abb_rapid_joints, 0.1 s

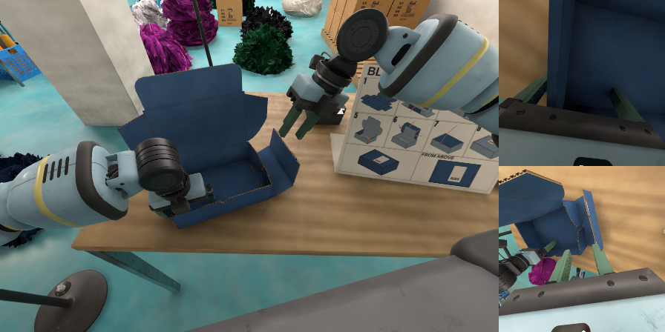R joints 116 50 -73 102 102 -85 49, 526 -196 177, 4 38 -92, 6 -92 -38, 40. L joints 104 28 -86 109 68 -89 84, 477 81 15, 14 -1 -99, 7 -100 2, 109. Torso joints 356. Base. Head -13 50. Camera 205 -17 473, 63 -15 -77, -23 -97 0
T_ROB_R: MoveAbsJ [115.7,49.9,-72.8,101.5,101.8,-84.9,49.1], vmax, fine, tool0;
T_ROB_R: g_MoveTo 39.6;
T_ROB_L: MoveAbsJ [104.4,27.9,-86.2,108.7,67.7,-88.8,84.2], vmax, fine, tool0;
T_ROB_L: g_MoveTo 109.4;
Set_torso [356.5];
Set_base [0.0,0.0,0.0];
Set_head [-13.1,50.0];

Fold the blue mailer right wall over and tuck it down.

T_ROB_R: MoveAbsJ [115.7,49.8,-72.8,101.3,101.8,-84.9,49.0], vmax, fine, tool0;
T_ROB_L: MoveAbsJ [104.3,27.2,-87.2,107.9,67.2,-89.4,84.2], vmax, fine, tool0;
T_ROB_L: g_MoveTo 110.0;
Set_base [0.0,0.1,0.0];
Set_head [-13.2,49.9];
